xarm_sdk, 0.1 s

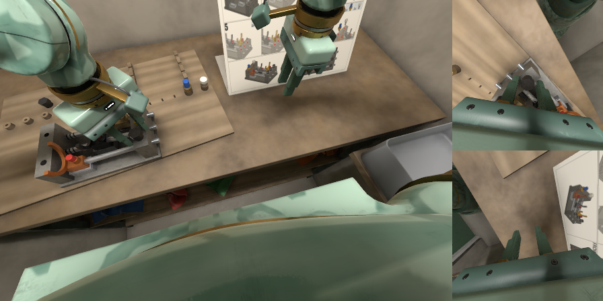R 415 -223 967, 0 1 -100, 99 -11 0, 30. L 388 131 944, 1 0 -100, -64 76 0, 36. Base. Camera 165 -15 1252, 39 -10 -91, -25 -97 0
right.set_servo_cartesian([415.1, -223.4, 967.3, 179.9, -0.4, 83.7])
right.set_gripper_position(234)
left.set_servo_cartesian([388.2, 130.9, 944.1, -179.8, 0.3, -139.9])
left.set_gripper_position(278)
base.move(0.0, 0.0, 0.0)

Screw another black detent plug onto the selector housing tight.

right.set_servo_cartesian([415.2, -223.0, 967.3, 179.8, -0.4, 83.7])
left.set_servo_cartesian([388.0, 130.8, 944.1, -180.0, 0.5, -137.8])
base.move(-0.1, 0.0, 0.0)
